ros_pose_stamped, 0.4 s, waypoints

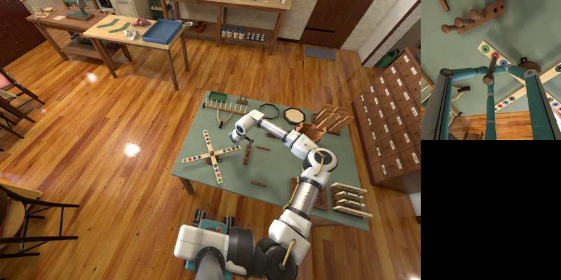R 619 -46 978, 19 7 -98, -57 82 -5, 9, tips 0 -12 199, 10 5 199, -9 5 199. Base. Camera 58 7 1909, 50 11 -86, 20 -98 0
pose: {position: {x: 0.6192, y: -0.0455, z: 0.9776}, orientation: {x: -0.299, y: 0.948, z: 0.005, w: 0.104}}
gripper: {position: 0.0090}
thumb: {thumb_x: 0.0000, thumb_y: -0.0121, thumb_z: 0.1986}
index: {index_x: 0.0096, index_y: 0.0050, index_z: 0.1990}
middle: {middle_x: -0.0087, middle_y: 0.0046, middle_z: 0.1990}
base: {forward: 0.0000, left: 0.0000, turn_left: 0.000}

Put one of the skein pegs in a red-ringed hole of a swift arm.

pose: {position: {x: 0.6190, y: -0.0452, z: 0.9703}, orientation: {x: -0.300, y: 0.948, z: 0.002, w: 0.103}}
gripper: {position: 0.0066}
thumb: {thumb_x: 0.0000, thumb_y: 0.0033, thumb_z: 0.1934}
index: {index_x: -0.0086, index_y: -0.0085, index_z: 0.1900}
middle: {middle_x: 0.0095, middle_y: -0.0086, middle_z: 0.1901}
